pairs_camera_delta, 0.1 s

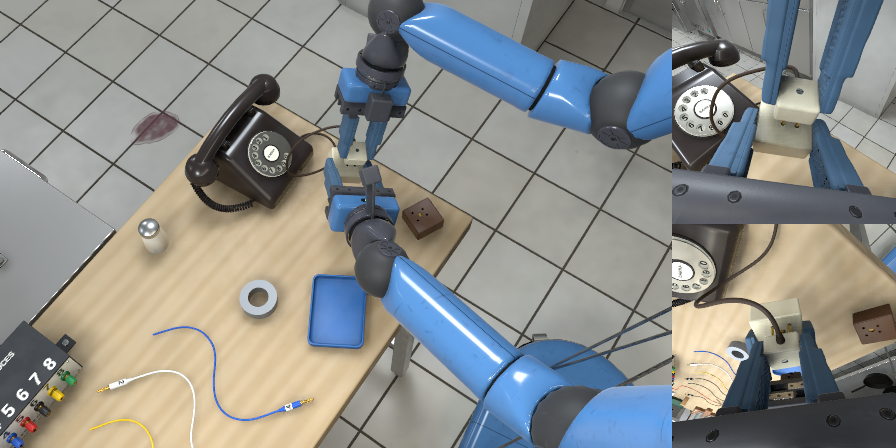R 31 -115 1137, -22 74 64, 96 2 30, 31. L 19 -83 1163, -19 -64 74, 96 3 28, 50. Camera 1104, -3 -44 -90

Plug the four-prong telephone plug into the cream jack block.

R: position x=-1 y=+1 z=+4 rotation rx=+0.0 ry=-0.1 rz=+0.1 grip=-31 | L: position x=+0 y=+0 z=+0 grip=-10
